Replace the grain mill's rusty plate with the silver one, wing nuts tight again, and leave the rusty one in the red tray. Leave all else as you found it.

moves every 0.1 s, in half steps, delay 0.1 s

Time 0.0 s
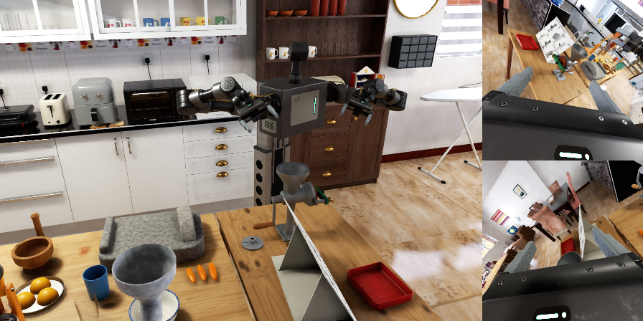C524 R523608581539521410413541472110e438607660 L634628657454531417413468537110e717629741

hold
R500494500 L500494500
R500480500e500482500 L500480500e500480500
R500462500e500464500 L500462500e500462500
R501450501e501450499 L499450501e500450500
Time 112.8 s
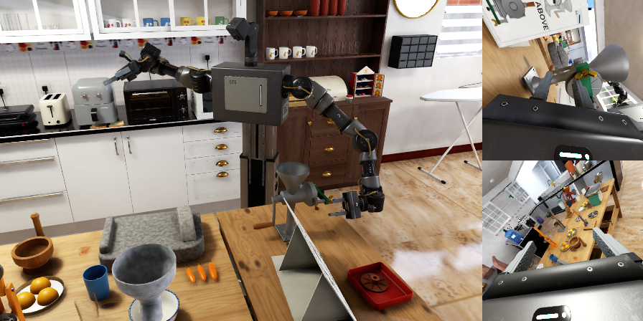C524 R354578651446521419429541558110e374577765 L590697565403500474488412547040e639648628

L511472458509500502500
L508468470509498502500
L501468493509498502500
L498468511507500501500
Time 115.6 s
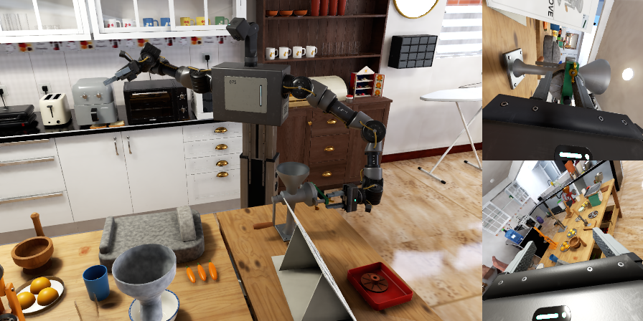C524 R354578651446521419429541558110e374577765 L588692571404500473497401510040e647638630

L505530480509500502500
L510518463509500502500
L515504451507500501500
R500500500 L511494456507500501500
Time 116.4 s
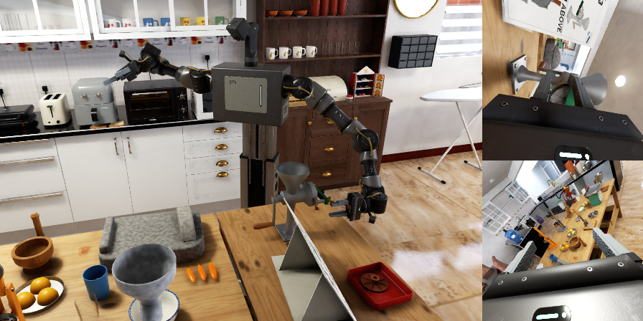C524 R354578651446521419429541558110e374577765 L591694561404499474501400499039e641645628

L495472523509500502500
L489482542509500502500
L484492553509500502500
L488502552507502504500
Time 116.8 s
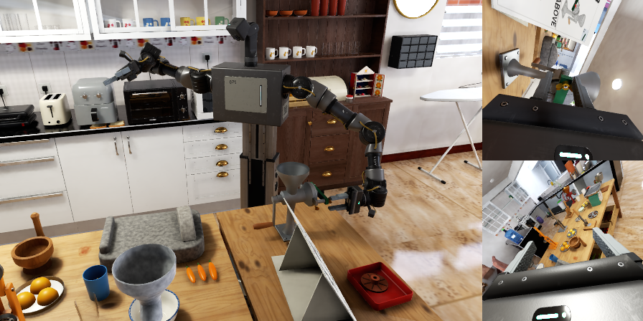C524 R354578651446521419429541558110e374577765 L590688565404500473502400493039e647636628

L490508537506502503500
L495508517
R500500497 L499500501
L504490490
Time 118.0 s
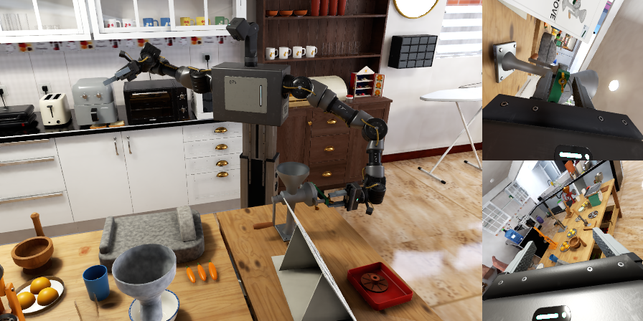C524 R354578651446521419429541558110e374577765 L589686566404500474503401489040e649633628

hold
hold
hold
hold
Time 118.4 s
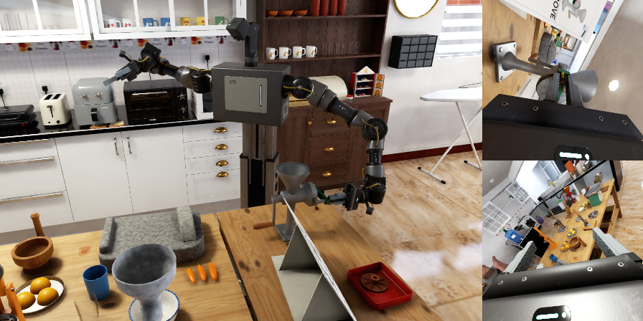C524 R354578651446521419429541558110e374577765 L589686566404500474503401489014e649633628

hold
hold
L500500500474500493500
L500500500445500486500e491504489
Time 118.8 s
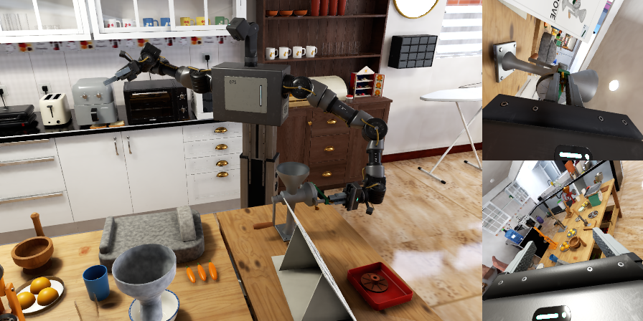C524 R354578651446521419429541558110e374577765 L589686566404500474502400495014e649633628

L500500500430500479500
L500500500430500479500
L500500500430500479500
L500502500430500479500
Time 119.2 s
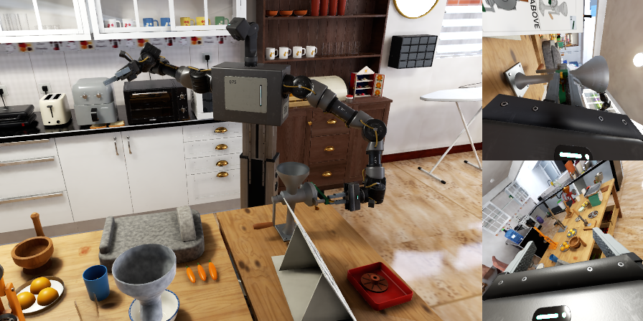C524 R354578651446521419429541558110e374577765 L589686566404500474489410542013e648633626

L500502500430500479500
L500502500431500481500
L500502500430500479500
L500502500430500479500
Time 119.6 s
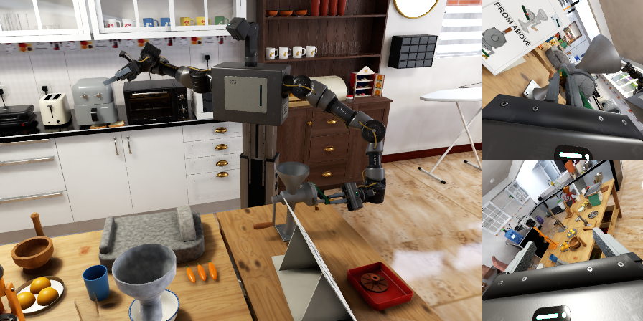C524 R354578651446521419429541558110e374577765 L589686566403500474480438576013e647634625

L500502500430500479500
L501502499431500481500e500500503
L501502499447500484500
L500500500520500505500e500500497
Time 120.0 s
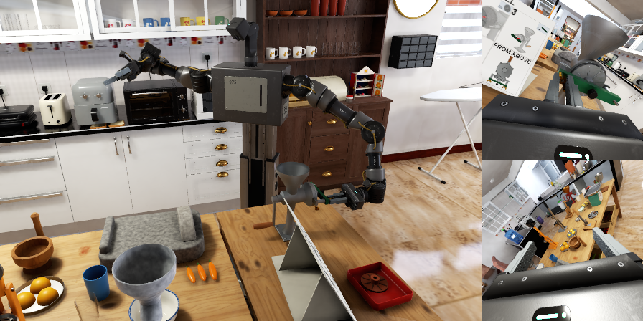C524 R354578651446521419429541558110e374577765 L589686566403500474474481595013e646634624

L500500500539500511500
hold
hold
hold
L500500500501500501521
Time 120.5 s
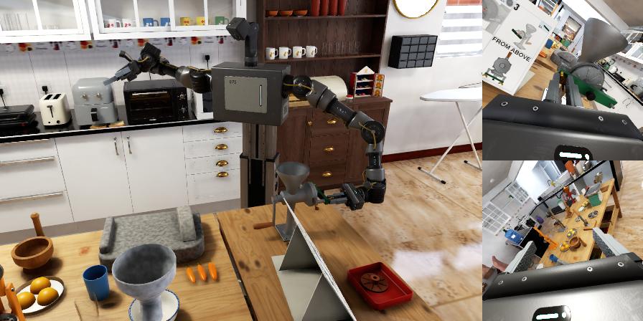C524 R354578651446521419429541558110e374577765 L589686566403500474475468592013e646634623

hold
hold
hold
hold
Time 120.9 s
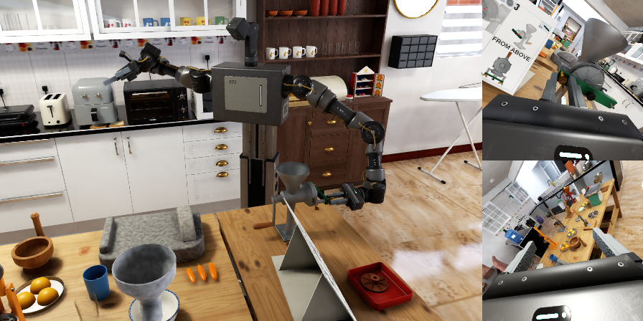C524 R354578651446521419429541558110e374577765 L589686566404499474475468591029e646634624

hold
L513500504501500499500
L540500515503498497500e515500525
L558500525507494495500e529482537
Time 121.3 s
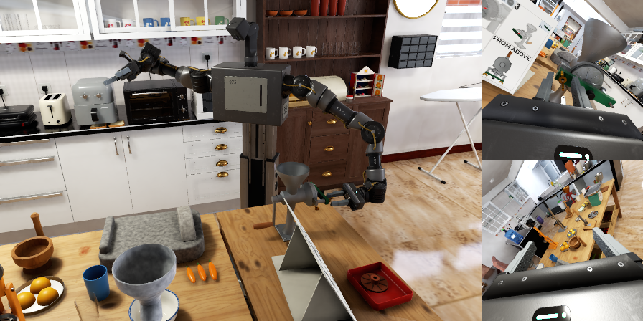C524 R354578651446521419429541558110e374577765 L592686567404501473475467591034e647634625

L555500534517488491500e544444532
L543500539523482486500
L537502542527478482500
L535504545529478480500
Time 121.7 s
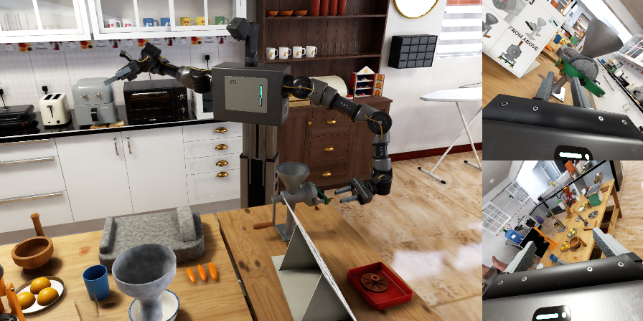C524 R354578651446521419429541558110e374577765 L601686574407511465464459584034e654625630

L536504546529478480500
L536504546529478480500
L539504546529478480500
L538502545527480482500
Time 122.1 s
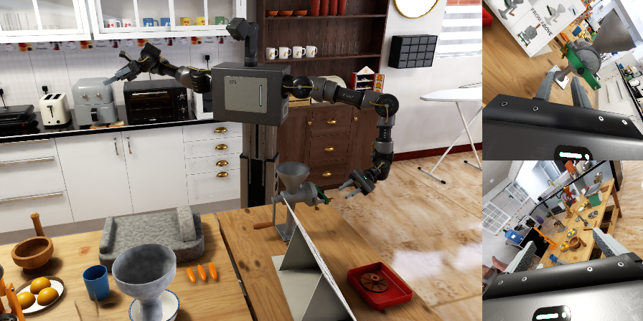C524 R354578651446521419429541558110e374577765 L609687584418534454443449564034e661601635

L536502544527480482500
L538502545530478482500
L536504546530478482500
L533506547527478482500
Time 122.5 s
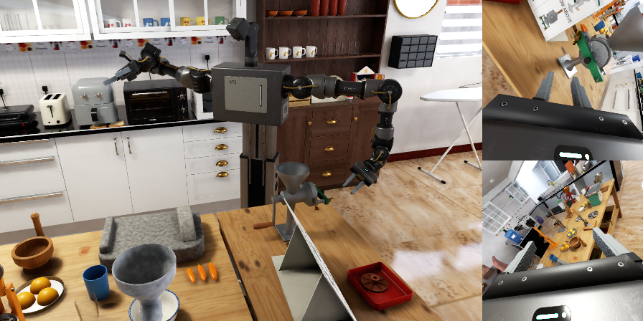C524 R354578651446521419429541558110e374577765 L616688592429551451429447547034e662591637

L525508544527478482500
L515512540529478480500
L505516539530478482500
L493520537529480483500
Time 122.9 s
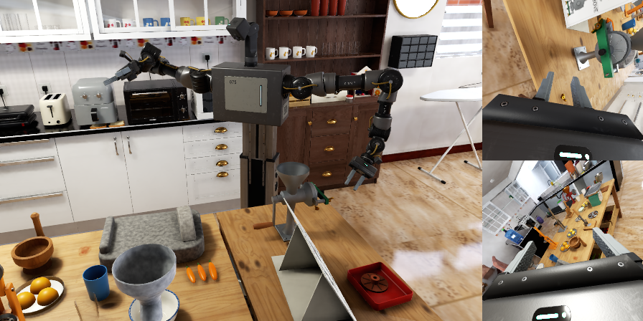C524 R354578651446521419429541558110e374577765 L621690600445569453417450524034e662579639

L483524533527480482500
L469528531529478480500
L459534527530476482500
L450536528530478482500
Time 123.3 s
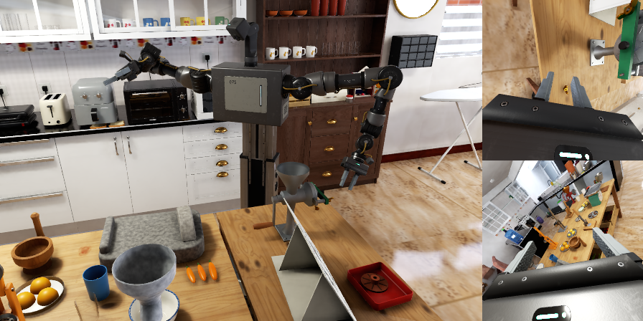C524 R354578651446521419429541558110e374577765 L615696608464585462408460498034e661577638

L448538528530478482500
L448536528529478480500
L446538527530478482500
L446536527530478482500
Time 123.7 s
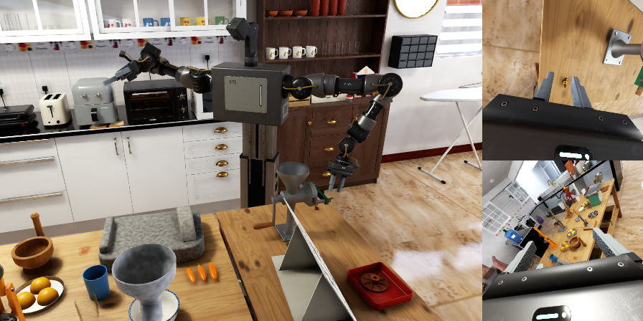C524 R354578651446521419429541558110e374577765 L605703614480595477406475477034e662589635

L446536527530478482500
L449536527529480480500
L452538524526480480500e442640433
L460546518520482483500e436620439
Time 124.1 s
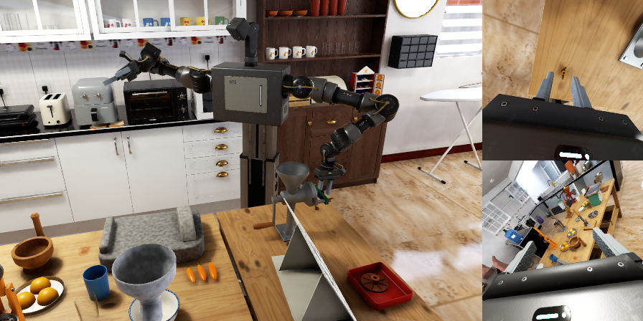C524 R354578651446521419429541558110e374577765 L595710619493599492408490462034e658608630

L476556508514490488500
L489554509
L499532507504498498500
L502510504
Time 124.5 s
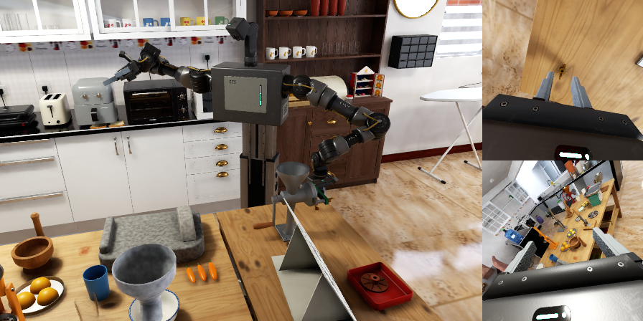C524 R354578651446521419429541558110e374577765 L591720621500600499410500456034e649626622

hold
hold
hold
hold
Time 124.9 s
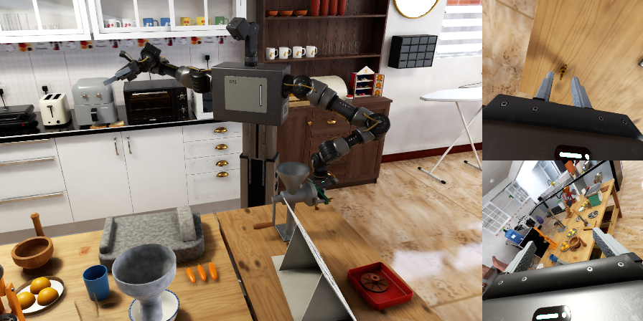C524 R354578651446521419429541558110e374577765 L591720621500600500410500456034e648627622

L500516500
L499534499
L499540499
L500536500
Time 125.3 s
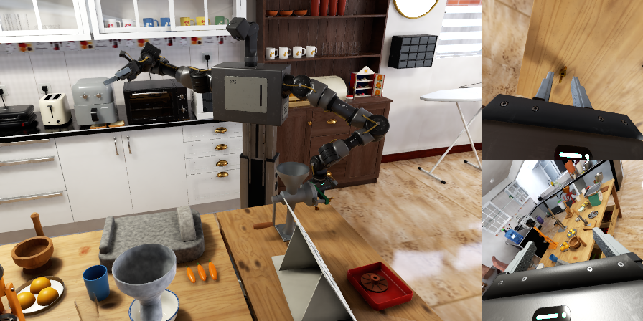C524 R354578651446521419429541558110e374577765 L591725621500600500410500456034e648630623

L500530500
L500526500
L500516500
hold
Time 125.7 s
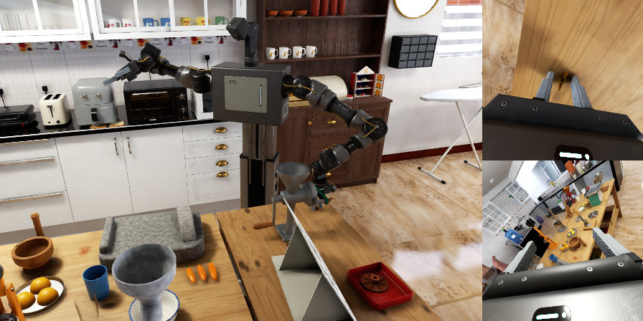C524 R354578651446521419429541558110e374577765 L591731621500600500410500456034e647632624

hold
L500500500500500500466
hold
hold
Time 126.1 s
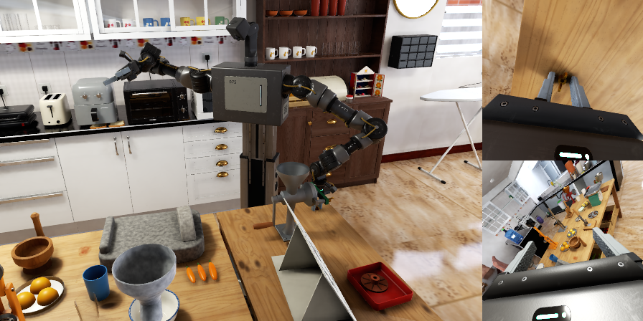C524 R354578651446521419429541558110e374577765 L590731621500600500410500456016e647633624

hold
hold
hold
L500472500
L501448499499500504500
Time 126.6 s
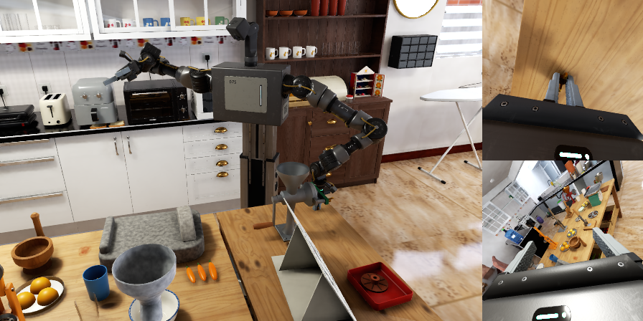C524 R354578651446521419429541558110e374577765 L590729621500600500410500456014e647632624

L500444494495502512500
L498458493492502520500
L498466490490502529500
L499470483488502535500
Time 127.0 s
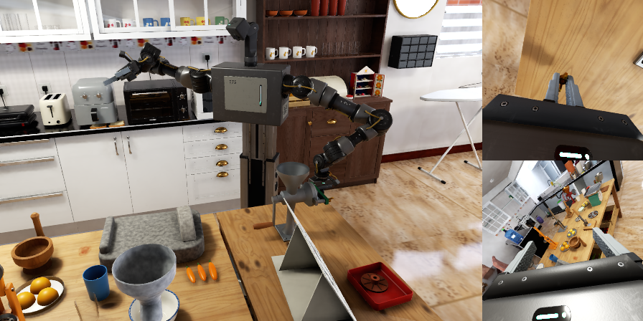C524 R354578651446521419429541558110e374577765 L590720620488599496411487457014e654620628

L499474480486504536500
L499474480483504536500
L499472480485504538500
L501470482485504538500
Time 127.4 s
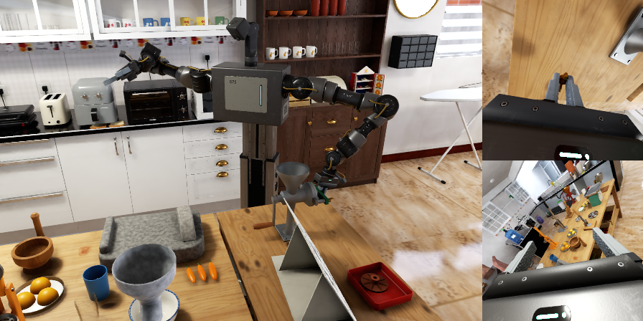C524 R354578651446521419429541558110e374577765 L590715616467594489415465461014e659608632

L501470482485504538500
L501470484483504536500
L502472483483502536500
L502470483485502538500
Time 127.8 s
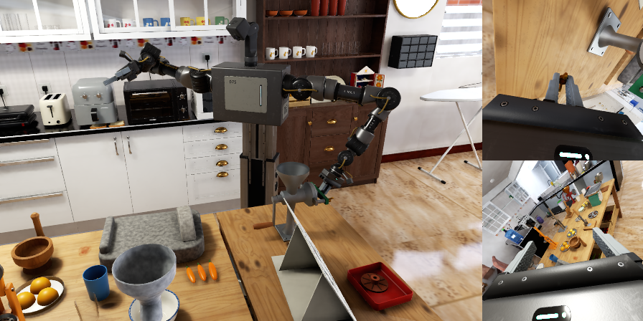C524 R354578651446521419429541558110e374577765 L590708612442579480428439469014e661599634

L502470483486504536500
L501468484486504536500
L502470486486502536500
L502468486485502538500
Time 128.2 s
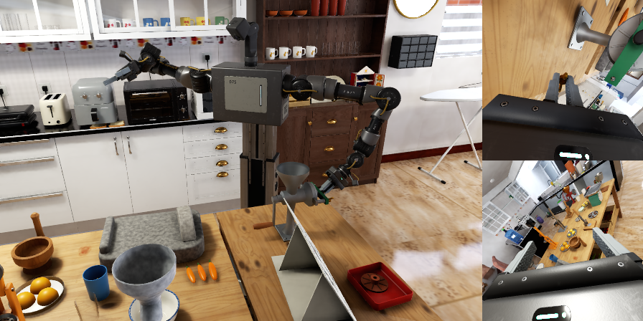C524 R354578651446521419429541558110e374577765 L590703610425562476443422476014e661598635

L502470486485504535500
L502470486485504535500
L503468484486502536500
L505468486486502536500
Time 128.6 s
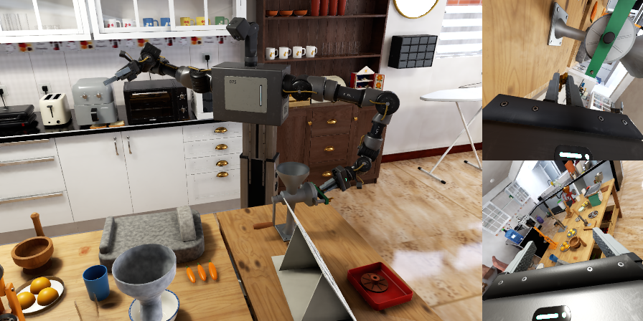C524 R354578651446521419429541558110e374577765 L591696607412539473463408486014e661603636

L505468486486504536500
L504468487486504536500
L501470487488502535500
L496472486487502532500
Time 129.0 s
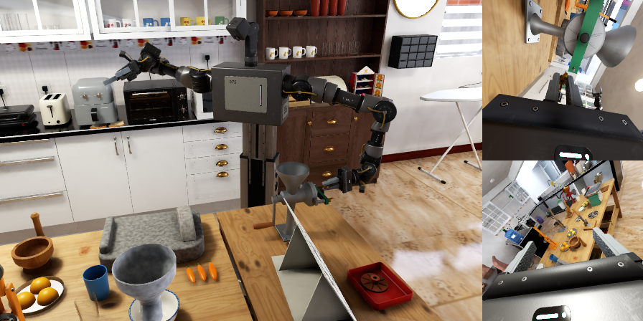C524 R354578651446521419429541558110e374577765 L592689604404511473490401496014e660616638

L482480487491502522500
L468490487496500510500
L473496491499500504500
hold
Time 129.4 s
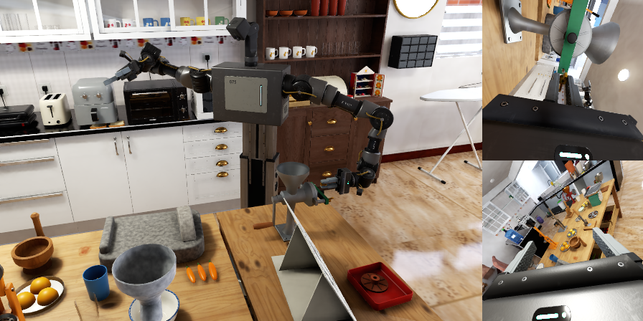C524 R354578651446521419429541558110e374577765 L587686601404500474500400500014e658622639

L500500500500500500500
hold
hold
L488498495
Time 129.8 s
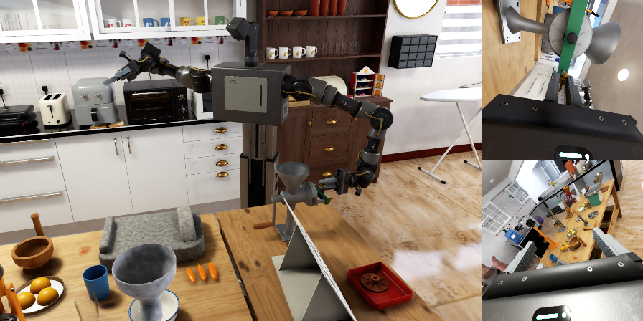C524 R354578651446521419429541558110e374577765 L588686601404500474500400500014e658622639

L478498491
L476498491
L480500495
L483500495
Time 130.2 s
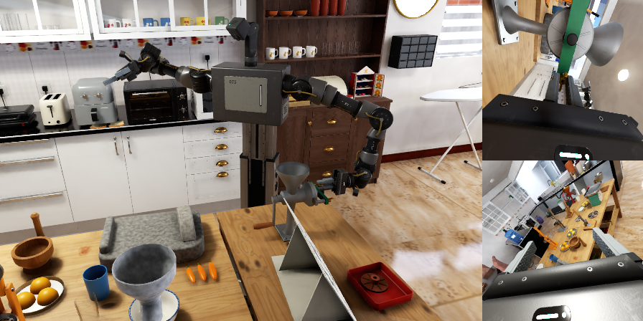C524 R354578651446521419429541558110e374577765 L583686600404500474500400500014e658622638

L487500496
hold
hold
hold
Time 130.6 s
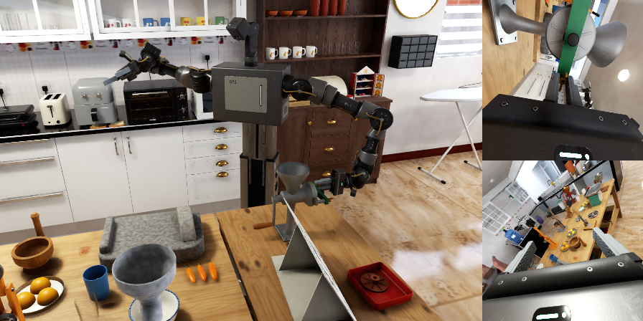C524 R354578651446521419429541558110e374577765 L582686600404500474500400500014e658622638

L494500497
L490500496
L491500498
L497500500494500497500
L499500499457500488500
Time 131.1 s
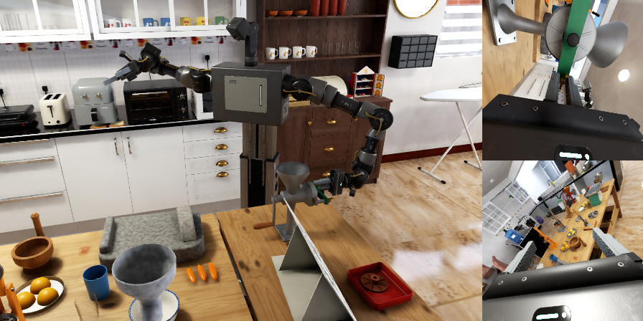C524 R354578651446521419429541558110e374577765 L580686599404500473500400501014e658622637

L499500499418500477500
L499500499395500470500
L500500500398500470500
L504500501434500481500
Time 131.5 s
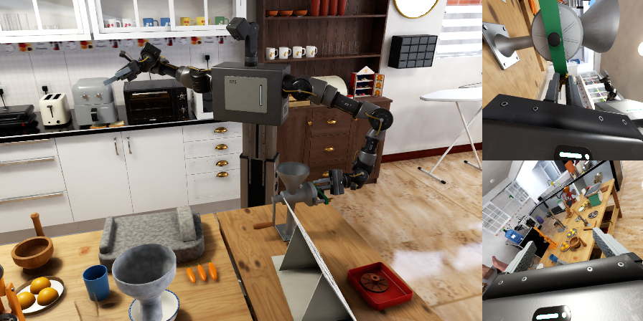C524 R354578651446521419429541558110e374577765 L580686599404500474488412546014e657622637

L509500502471500493500
hold
hold
L509500502500500500500
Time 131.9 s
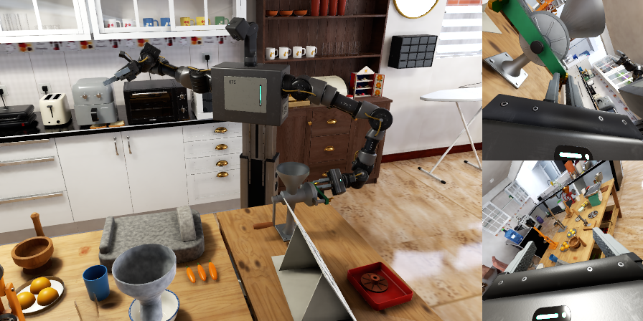C524 R354579651446521419429541558110e374577765 L580686599404500474481430569014e657622637

hold
hold
L501500501
hold
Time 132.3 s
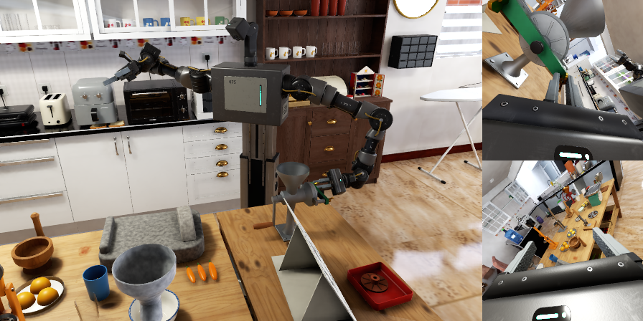C524 R354579651446521419429541558110e374577765 L580686599404500474481431570014e657622637

hold
hold
L500500500500500500500
hold
